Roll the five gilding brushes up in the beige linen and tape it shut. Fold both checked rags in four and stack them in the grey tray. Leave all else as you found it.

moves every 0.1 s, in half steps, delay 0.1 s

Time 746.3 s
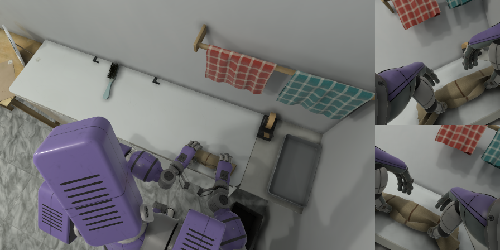C568 R515783312496588547537458583054t515512624i521581625m504581625r487582622e532737199 L489783323538588528463542417054t515487624i521419625m504419625r487418622e395732321

R503506506481500509500 L503506506481500509500
R503506506481500509500 L503506506483500507500
R503504508483500507500 L503504508483500507500
R503504506485500507500 L503504508485500507500
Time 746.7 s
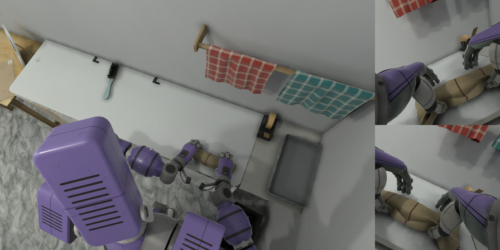C568 R516785312490594534539472588054t515512624i521581625m504581625r487582622e539735205 L489785324532594515461528412054t515487624i521419625m504419625r487418622e396730323

R503504504489500504500 L503502506490500504500
L500502502
L500500500498500502500
hold
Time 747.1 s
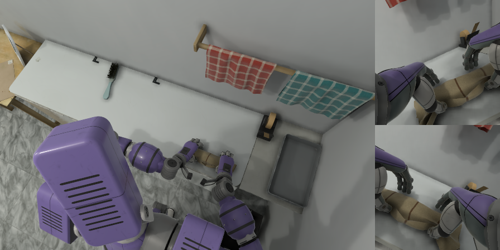C568 R516786313488595528540479589054t515512624i521581625m504581625r487582622e540734208 L489786325529595509461521411054t515487624i521419625m504419625r487418622e396729324

hold
hold
R500500502496500503500 L500500500496500501500
R500502502493498505500 L500502502492500503500
